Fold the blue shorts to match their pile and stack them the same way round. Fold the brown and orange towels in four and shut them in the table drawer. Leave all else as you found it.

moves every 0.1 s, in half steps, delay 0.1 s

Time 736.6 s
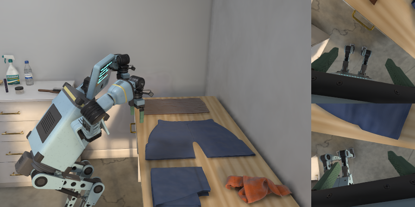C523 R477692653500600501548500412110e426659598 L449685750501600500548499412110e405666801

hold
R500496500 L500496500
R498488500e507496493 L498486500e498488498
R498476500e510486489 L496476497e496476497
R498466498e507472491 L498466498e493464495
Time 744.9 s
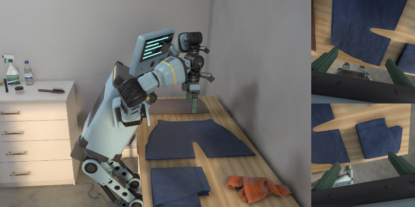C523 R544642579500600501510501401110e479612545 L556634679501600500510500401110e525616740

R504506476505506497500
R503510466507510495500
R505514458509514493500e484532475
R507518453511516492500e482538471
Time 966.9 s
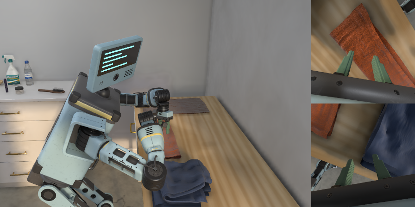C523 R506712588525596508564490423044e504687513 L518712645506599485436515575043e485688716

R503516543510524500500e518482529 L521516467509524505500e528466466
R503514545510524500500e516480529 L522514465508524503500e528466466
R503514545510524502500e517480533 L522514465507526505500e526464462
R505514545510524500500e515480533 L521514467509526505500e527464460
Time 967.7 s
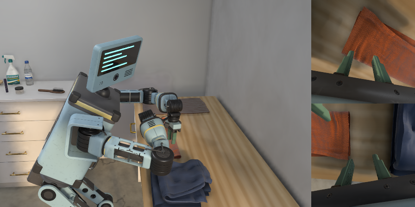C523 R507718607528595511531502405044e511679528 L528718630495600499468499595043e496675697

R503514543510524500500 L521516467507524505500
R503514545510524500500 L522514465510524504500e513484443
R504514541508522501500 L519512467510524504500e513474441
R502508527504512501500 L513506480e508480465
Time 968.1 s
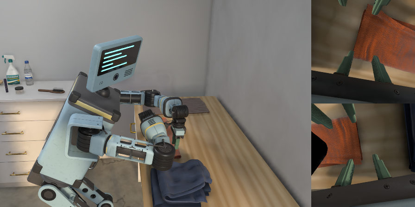C523 R508721617530595512514508401044e512682537 L533721623492599507486491599043e499672684

R500502510502504500500
L500500502500500500500
hold
R500504500 L500504500
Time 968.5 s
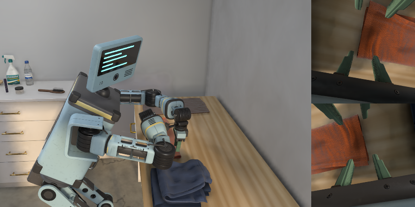C523 R508722619530595512510510401044e512682539 L534722622491599509490490599043e499671683

R500520500 L500520500
R500538502 L500538500
R500548502 L500548502
R499548504 L500548502
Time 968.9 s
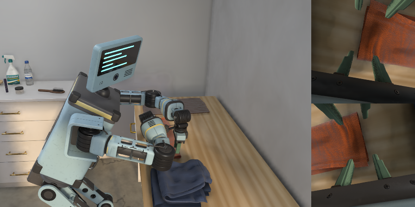C523 R508727619530595512510510401044e511686538 L534727622491599509490490599043e499675683

R499548504 L500548502
R499544504e496516499 L500544502
R500528502e498508498 L500528500
hold
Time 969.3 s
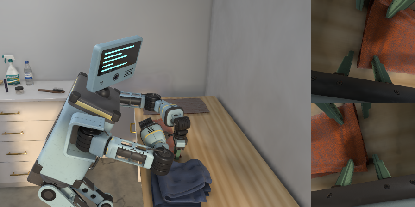C523 R508737620530595513510510401043e510690538 L534737622491599509490490599043e499679683

R500508500500500500500
hold
hold
R500506502500500502493 L499506504502500500493
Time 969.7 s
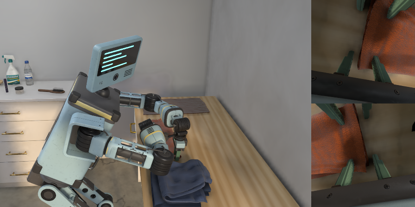C523 R508737620531594513510511401043e510690538 L534737622491599509490490599043e499679682

R499506506502500502485 L499504508504500501485
R498506510504500501500 L500504512506500501500
R501506508504500501490 L500504510506500501490
R501506508508500501500 L500504510508500501500
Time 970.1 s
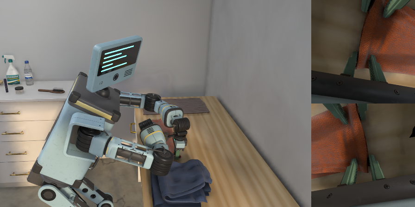C523 R508736622530594516510514401022e510691538 L533737624491599513490487599022e499679682

R499508506510500502491 L498504510510500502490
R498506510512498502500 L498504510514500502492
R499508508514498502494 L499504508516502502495
R499508506510500502495 L501504508510500502495
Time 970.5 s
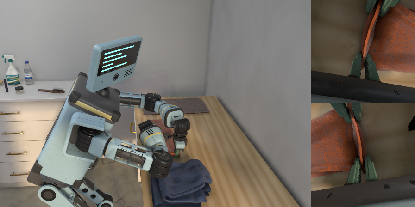C523 R508736624530592524510522403008e509693535 L533737625490597521490478597011e499677679

L501504504504500501500
hold
hold
hold
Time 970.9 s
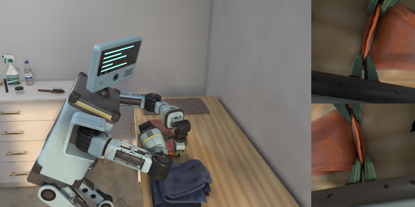C523 R508736624530592527510525404008e508693534 L533737626490597524490475596007e499677678

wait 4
R499488506496500501500 L499486508496500499500
R498470510492500501500 L500468514492500501500
R500458512490500500500 L500458516490500500500
R500456510488500500500e513462534 L498456514490500498500
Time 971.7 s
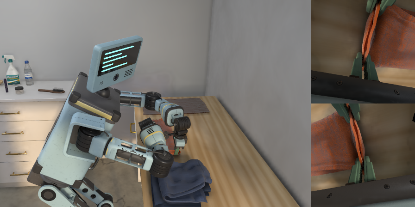C523 R508731626529593523510521403007e510690539 L533731628490598519490480597007e499675683

R498458510484500500500e513456545 L498458512484500498500
R498458512478500497500e511456558 L500458510478500499500
R500458514476500496500e511442560 L500460514476500498500
R500456514474500498500e509424558 L500458512474500498500
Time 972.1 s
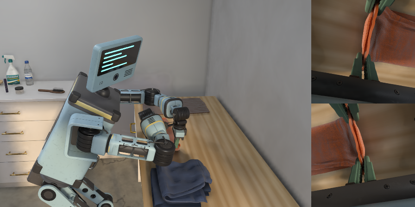C523 R507722628531595509510506401007e513679550 L533722631492600505490494599007e497672693

R498458512474500498500e503420557 L498460512476500498500
R498462510476500498500e499428548 L498464510478500499500
R499476506e495454534 L499476508486500500500
R500492502496500499500 L500492502494500499500
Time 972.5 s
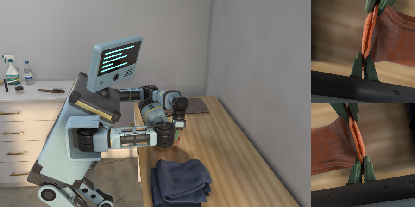C523 R507715630532595494510490401007e513665560 L533714633493599490490509599007e495672702

hold
hold
hold
hold
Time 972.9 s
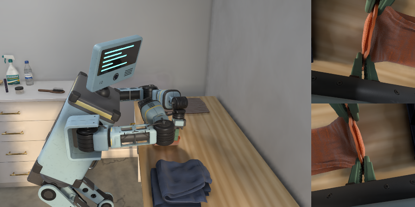C523 R507715630532594494510490401007e512665560 L533714633493599489490510599007e494672702

B500501500
B500503500
B500507500
R500500502 B500511500
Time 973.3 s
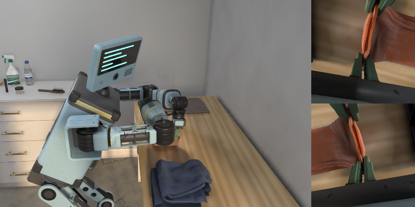C523 R507714631532594494510490401007e512665561 L532714634493599490490510599007e494672703

B500514500
B500517500
B500521500
B499524500
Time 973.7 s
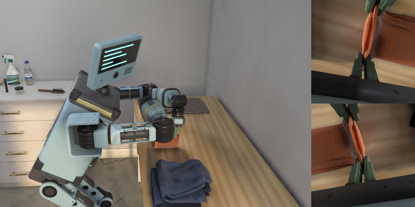C523 R506714638532594494510490401007e512665568 L532714641493599490490510599007e493672711

B499526500
B500529500
B500531499
B500533499
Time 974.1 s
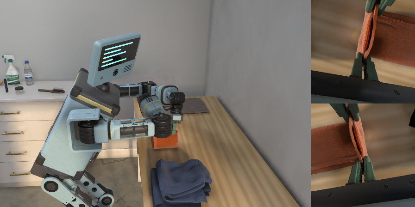C523 R505715653532594494510490401007e510665580 L530714655493599489490510599007e492672723

B499535500
B499537500
B499538500
B500538500
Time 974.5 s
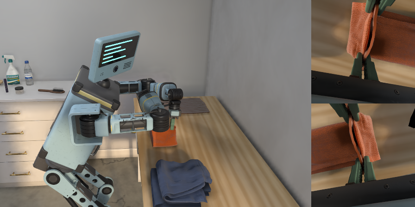C523 R503714666532594494510490401007e508665596 L528714669493599489490510599007e490672738

B500539500
B500539500
B499539500
B499538500
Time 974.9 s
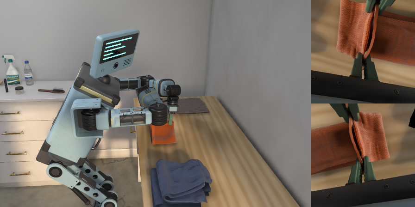C523 R501715683532594494510490401007e506665613 L526714686493599489490510599007e488672755

B500537499
B500536499
B500534500
B499533500
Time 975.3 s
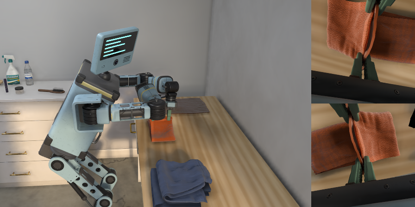C523 R499715699532594494510490401007e504665628 L525714701493599489491510599007e487672771

B499531500
B500528500
B500526500
B500523500
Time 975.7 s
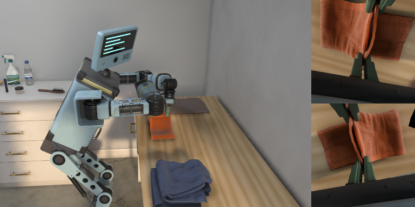C523 R498715711532594494510490401007e503665641 L523714714493599489491510599007e485672783

B500520500
B500516500
B499513500
B499510500
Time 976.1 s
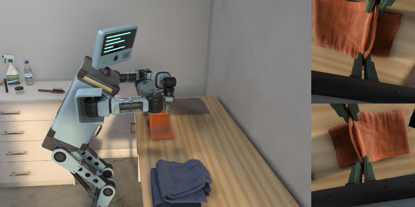C523 R497715719532594494510490401007e502665648 L522714721493599489491510599007e484672791

B500506500
hold
hold
hold
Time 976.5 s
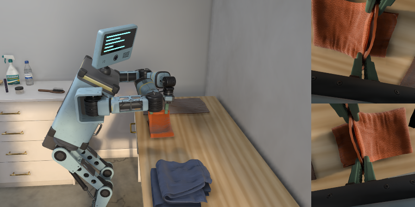C523 R497715720532594494510490401007e502665650 L522714723493599489491510599007e484672792

hold
hold
hold
hold
R497510506492500499500e497490518 L497510506490500498500
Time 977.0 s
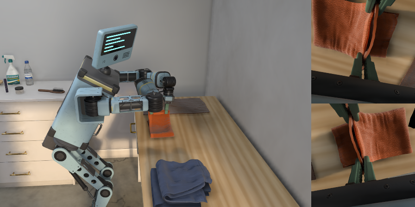C523 R497715720532594494510490401007e502665650 L522714723493599489491510599007e484672792

R496520514484500498500e492484541 L496520514478500499500
R495522519482500499500 L495526519474498498500
R495522517482500499500 L495522517474498498500
R496524514482500497500 L496524515476500498500
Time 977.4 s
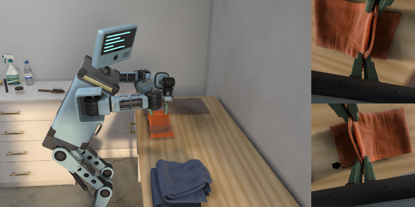C523 R496718723533593484510480403007e500663659 L521719726495597475490524597006e479678802

R496524515482500497500 L496524515476500498500
R495530517484500498500 L495530517478500499500
R495536517484500498500 L497536518480500497500
R497538518486500498500 L497540518484500498500
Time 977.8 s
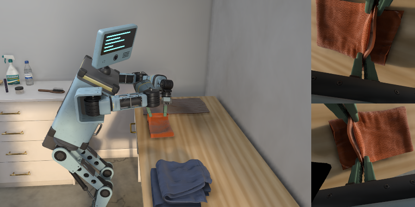C523 R495725726535590472509467406007e496666669 L520724729496591459491540591006e472686810

R498536516486500500500e482528540 L497538518486500500500
R498522510e491522521 L498522510490500500500
Re497510508
hold
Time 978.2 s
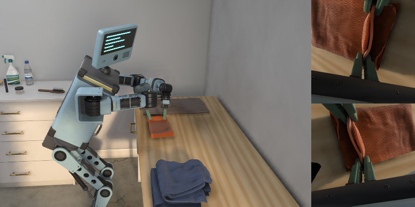C523 R494731729535587465509460409007e494671674 L520731732497587452491548587006e468690814

hold
hold
hold
R500500502500500500519 L500500502500500500520
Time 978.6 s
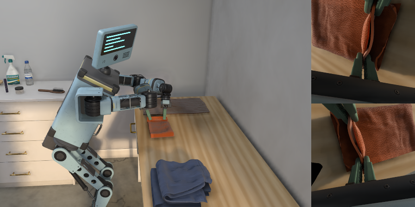C523 R494731729535587466509460409007e494671674 L520731732497587452491548587006e468690813

hold
hold
hold
hold
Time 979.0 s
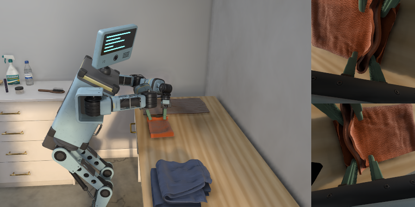C523 R494731729535587466509460409026e494671674 L520731732497587452491548587026e468690814

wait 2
R498494514506500501503 L498494514504500501500
R496488528512500500505e497510504 L498486528508500499504
R497484534514500500500e497518504 L497482534510500500500
R497482532514500502504 L497482532512500502504
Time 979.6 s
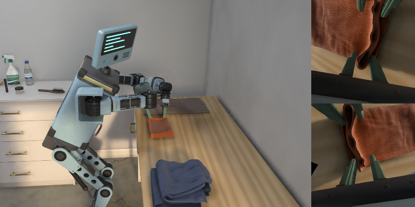C523 R494728734535589472509467406031e493672675 L519728737497590456491544590030e467687816

R498474524516500502500e503484496 L498476524516500502500
R500464514518498501505e508460487 L500464514518500501505
R499462508518498501500e511452480 L499462508520500501500
R499462508518500503505e509454481 L499462508520500503505
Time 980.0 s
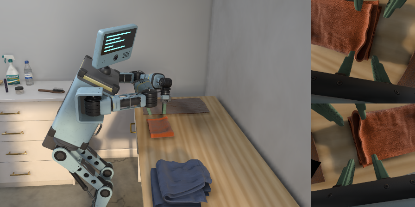C523 R494722738534593483510479403040e495666673 L519722741496595468491532594039e470681815

R498460510518500503500e507464481 L499460508520500503500
R501462508516500500500 L500462510518500503500
R499480504510500502500 L499478506512500502500
R500494502 L500494502
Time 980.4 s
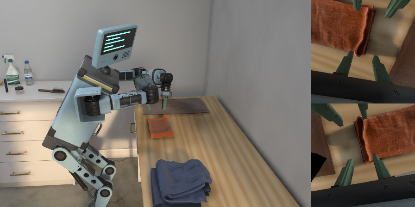C523 R493714739532594493510490401045e496661669 L519714742494598479490520597044e473675812

R500500502
hold
hold
B502503500
B505509500
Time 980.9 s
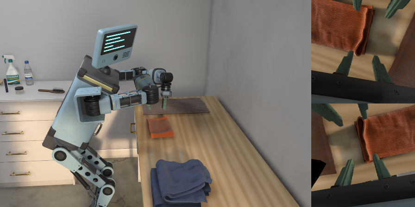C523 R493714740532595494510490401045e496661669 L519714742494598480490520598044e473675812

B509516500
R501502504500500500500 B513523500
B515528500
B517531500
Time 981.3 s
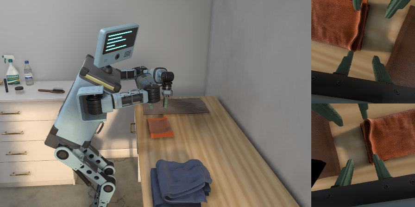C523 R497714748532594494510490401045e501661679 L522714750494598480490520598044e477675821

B519533500
B519534500
B519534500
B518532500
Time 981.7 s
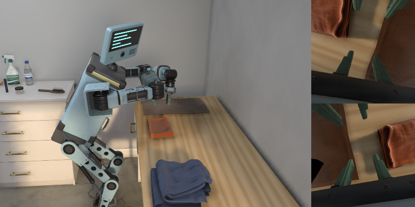C523 R503715763532595494510490401045e507661694 L529715766494598480490520598044e484675837

B516529500
B514525500
B511520500
B508513500
